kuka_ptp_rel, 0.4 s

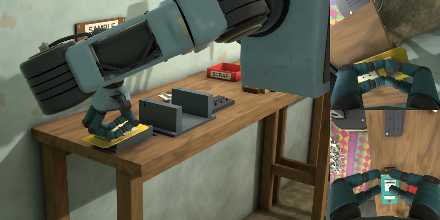R joints 104 91 -104 108 -90 89 -164, 394 -432 144, 0 0 -100, 100 0 0, 14, tips 19 -15 109, 19 15 109, -19 15 109, -19 -15 110. L joints 59 43 -76 111 -118 85 132, 438 139 26, 10 -8 -99, 40 92 -3, 0, tips 19 7 108, 19 -6 109, -19 -5 108, -19 5 107. Torso joints 673. Base. Camera -313 898 434, 59 -75 -31, -79 -62 0

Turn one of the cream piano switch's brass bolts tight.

R: PTP_REL {A1 0.04, A2 -0.03, A3 0.04, A4 0.17, A5 -0.02, A6 0.08, A7 0.20}
R: GRIP(13.4)
L: PTP_REL {A1 2.66, A2 2.29, A3 -4.04, A4 3.02, A5 2.02, A6 -4.79, A7 -44.86}
